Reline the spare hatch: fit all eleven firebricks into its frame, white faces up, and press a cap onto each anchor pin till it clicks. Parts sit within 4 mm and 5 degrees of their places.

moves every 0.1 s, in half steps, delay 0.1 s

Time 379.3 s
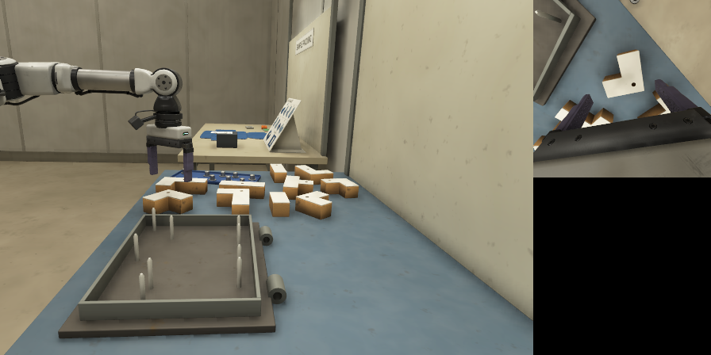C515 R441556461500600500415500552110e352499447

R500500500
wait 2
R500518500
R502536501
R504550502
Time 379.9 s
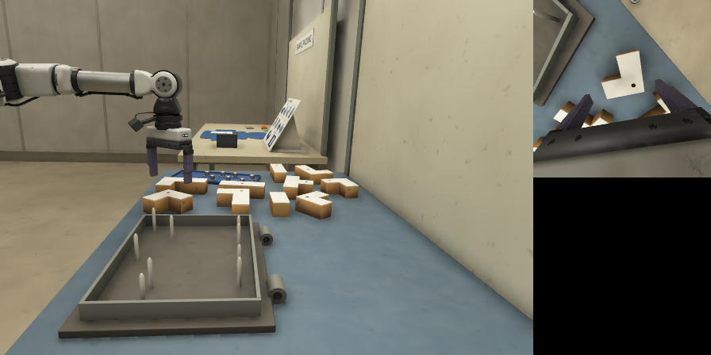C515 R441559461500600500415500552110e352501447

R504552502
R500546500
R500534500500500500460
R500520500500500500460
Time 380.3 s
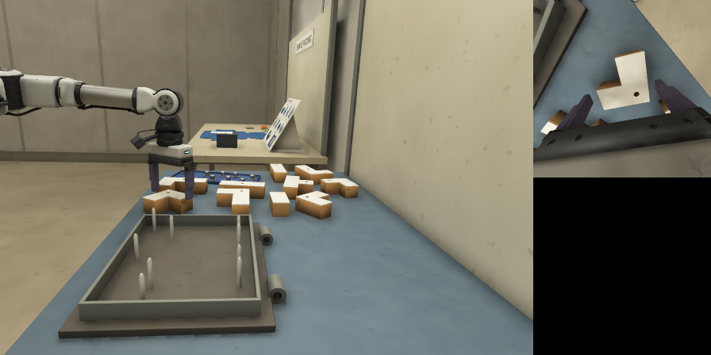C515 R442569462500600500415500552110e352506448

R500510500500500500460
hold
R500502500500500500460
R500500500500500500460
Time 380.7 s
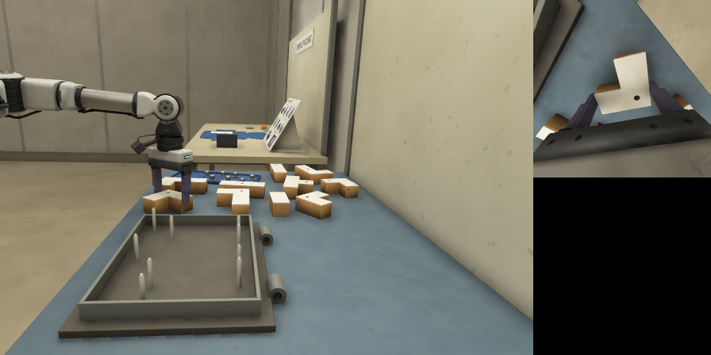C515 R442570462500600500415500552088e353506448

R500500500500500500490
R500500500500500500490
R500500500500500500490
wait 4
R500480500
R500454500
R500426500
R499410497500498500500
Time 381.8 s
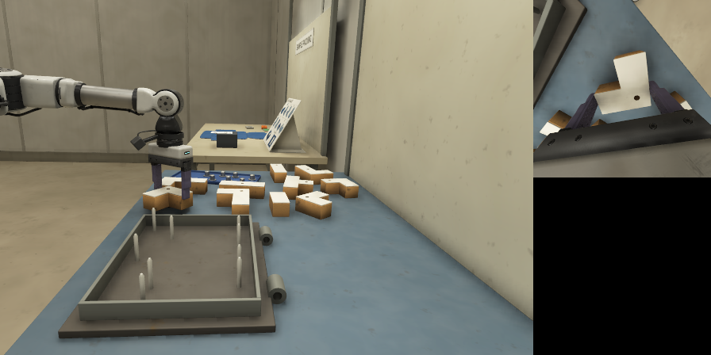C515 R442564461500600500415500552088e352502447

R504412480500492500500
R509428455500482500500
R514460421500468500500
R519486394500456500500
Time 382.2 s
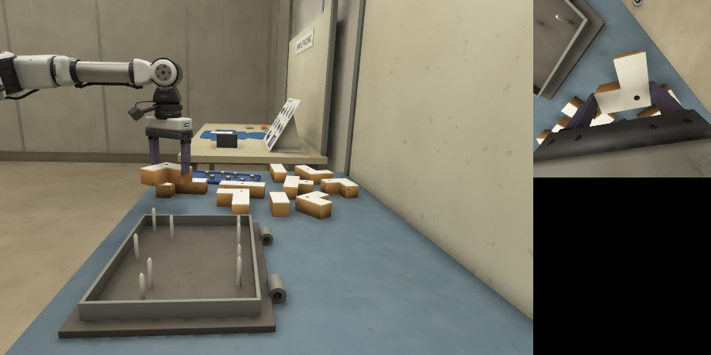C515 R443548455500600500410500544088e353493445

R522502382498452499500
R519506383498452499500e527486501
R517508395498458499500e530502507
R514508412497464501500e533500507
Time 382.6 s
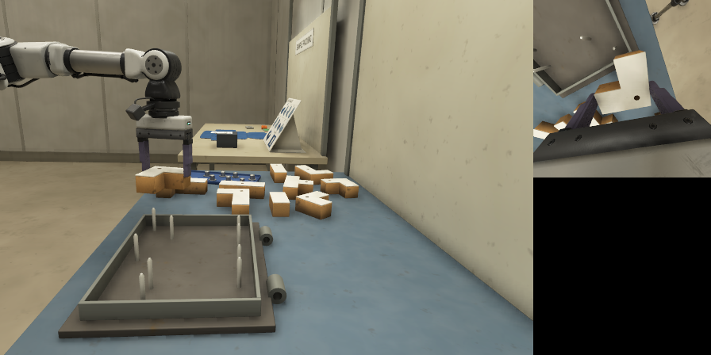C515 R446548431500600500401500510088e358490445

R512506433497474501500e529492502
R509504455500482500500e521488500
R505500478500490500500
hold
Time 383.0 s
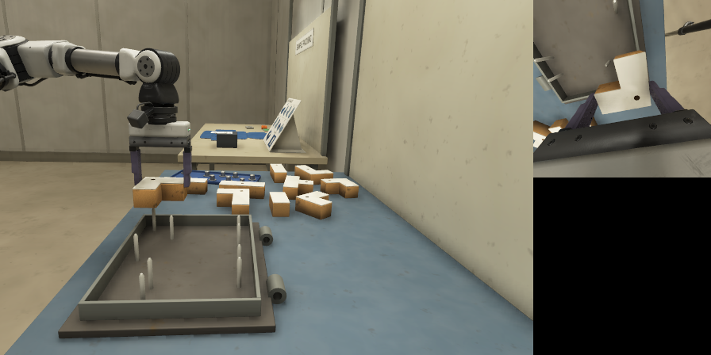C515 R449550418500600500400500493088e363488446

hold
hold
hold
hold
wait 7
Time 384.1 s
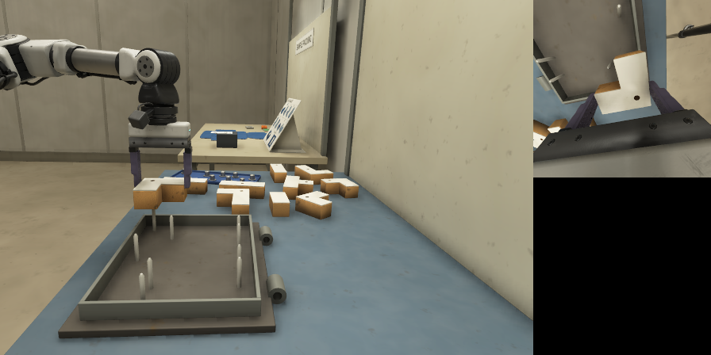C515 R449550418500600500400500492088e363488446

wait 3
R498500499
R498504499
R498508499
R500508500
R500508500
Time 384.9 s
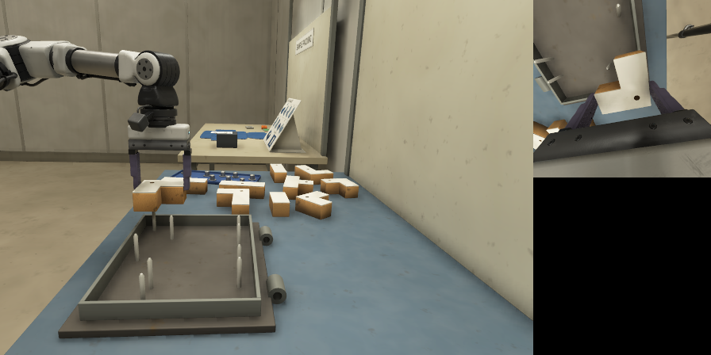C515 R448551418500600500400500492088e362489446

R500508500
R498508499
R498508499
R497508501
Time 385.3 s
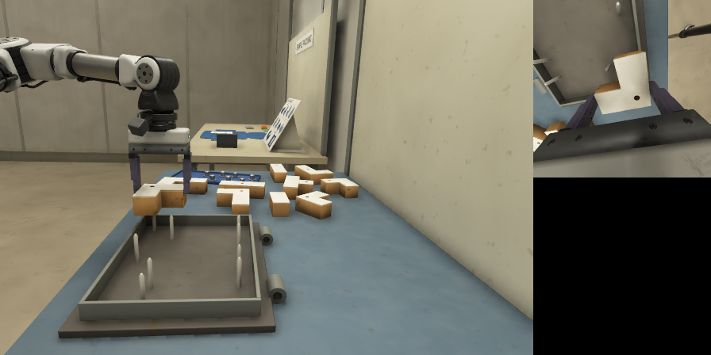C515 R448553418500600500400500492088e363490446

R499508502
R500508500
R501510498
R500510500
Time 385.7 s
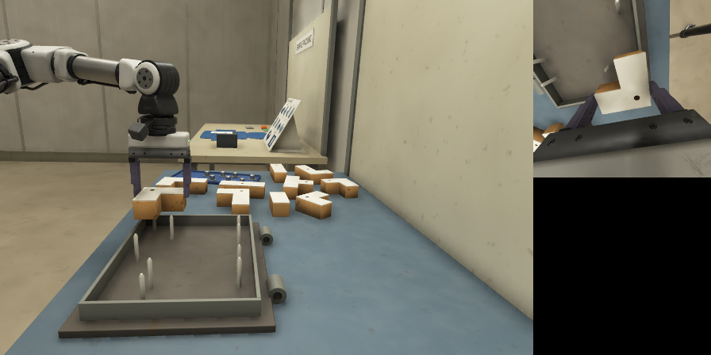C515 R448556418500600500400500492088e363491446

R500510500
R500508500
R500508500
R498508499
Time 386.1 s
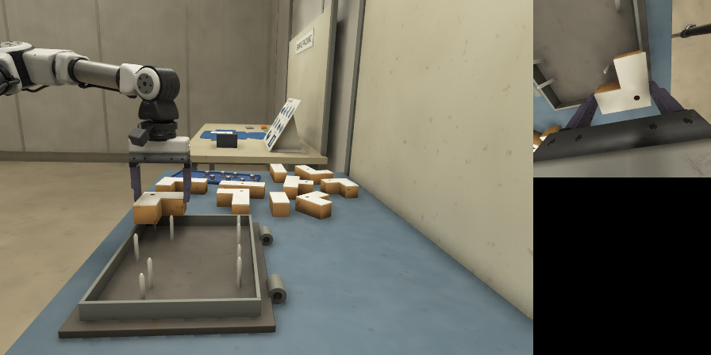C515 R448558418500600500400500492088e363492447

R498510499
R500510500
R500510500
R500508500
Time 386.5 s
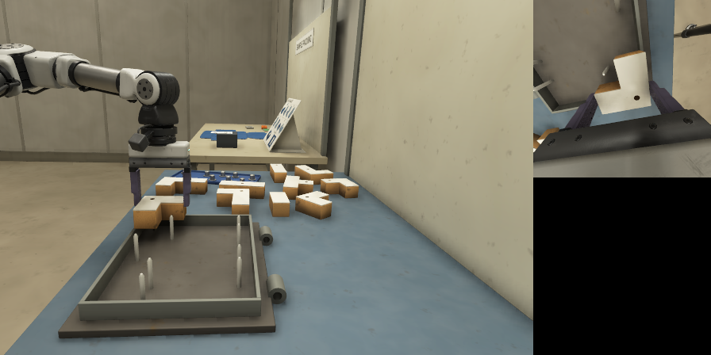C515 R448560418500600500400500492088e363493447

R500508500
R500508500
R500510500
R500510500
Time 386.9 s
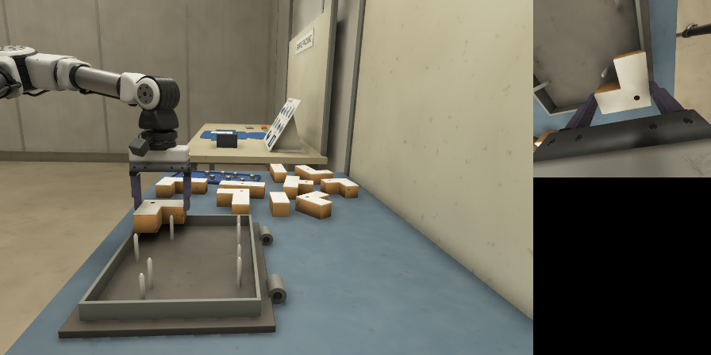C515 R448562418500600500400500492088e363494448

R500510500
R500508500
R500508500
R500510500
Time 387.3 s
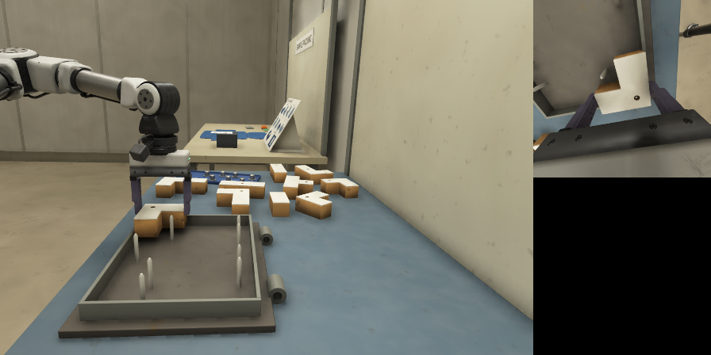C515 R448565418500600500400500492088e364495448

R498510499
R498510499
R500508500
R500508500500500500510
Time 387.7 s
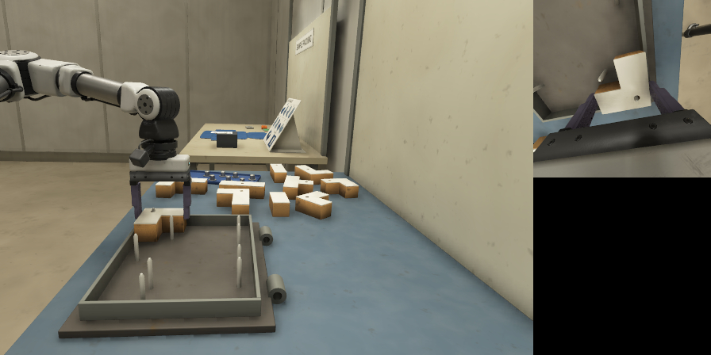C515 R448567418500600500400500492088e364496448

R500504500500500500507
hold
hold
hold
